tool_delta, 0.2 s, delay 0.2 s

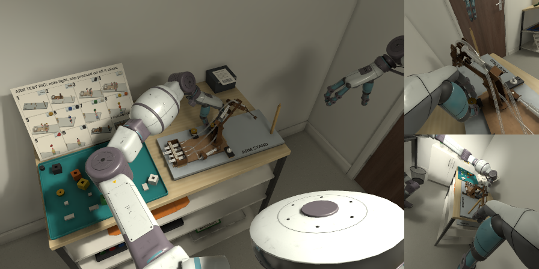R 604 792 903, -1 100 0, -100 -1 -1, 119, tips 21 -14 152, 30 130 154, 6 130 155. L 81 953 916, 8 98 -16, -92 1 -40, 17, tips 25 -37 153, 33 -75 153, 8 -75 153. Base. Camera 1015, 3 75 67, 100 -4 0

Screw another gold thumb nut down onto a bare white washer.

R499499501500500500500t500500500i500500500m500500500 L499498500500501495502t500501500i499499500m500499500 B500500500
